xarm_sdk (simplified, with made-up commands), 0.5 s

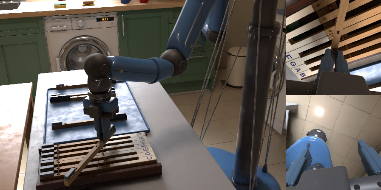R 221 -519 55, 0 0 -100, -48 -88 0, 94. L 337 649 106, 0 0 -100, 100 -7 0, 10. Base. Camera -57 1472 658, 27 -86 -42, -96 -29 -2
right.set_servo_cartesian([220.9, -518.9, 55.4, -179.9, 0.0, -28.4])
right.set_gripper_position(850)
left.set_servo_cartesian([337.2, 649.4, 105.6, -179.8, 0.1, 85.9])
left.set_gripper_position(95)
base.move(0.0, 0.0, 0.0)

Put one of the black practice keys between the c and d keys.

right.set_servo_cartesian([221.0, -519.3, 55.4, -179.9, 0.1, -28.4])
left.set_servo_cartesian([312.4, 675.8, 106.6, -179.9, -0.2, 56.0])
left.set_gripper_position(0)
